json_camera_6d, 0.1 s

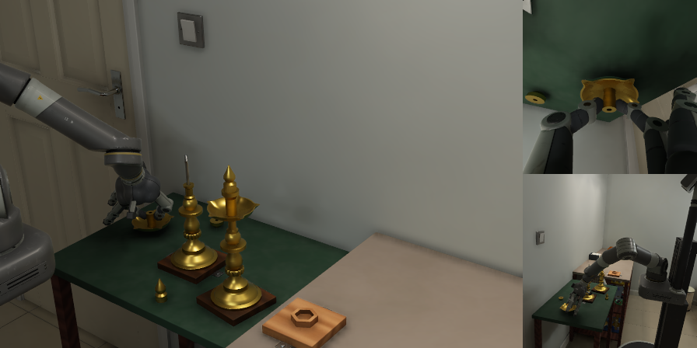R -297 106 2088, 11 57 81, -99 -4 16, 16, tips 0 -22 175, 30 111 168, 0 18 177, -30 112 167. Base. Camera 1002, -3 -91 -41
{"arm": {"position": [-0.297, 0.106, 2.088], "rotation": [-0.125, 0.822, -0.556, -0.986, -0.039, 0.164], "gripper": 0.016, "thumb": [0.000, -0.022, 0.175], "index": [0.030, 0.111, 0.168], "middle": [0.000, 0.018, 0.177], "ring": [-0.030, 0.112, 0.167]}, "base": [0.000, 0.000, 0.000]}

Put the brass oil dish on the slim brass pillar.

{"arm": {"position": [-0.295, 0.083, 2.069], "rotation": [-0.137, 0.821, -0.554, -0.983, -0.045, 0.176], "gripper": 0.002, "thumb": [0.000, -0.002, 0.167], "index": [0.030, 0.109, 0.169], "middle": [0.000, -0.014, 0.161], "ring": [-0.030, 0.104, 0.172]}, "base": [0.000, 0.000, 0.000]}
